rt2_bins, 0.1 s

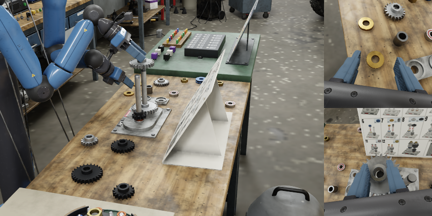R 471 65 256, 71 18 -68, 25 -97 0, 34. L 326 251 65, 29 67 -68, 92 -40 0, 66. Base. Camera 941 -1332 734, -25 87 -43, 96 26 -2

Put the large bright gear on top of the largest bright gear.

0 129 129 126 128 128 128 254 128 128 128 128 128 128 77 128 128 128
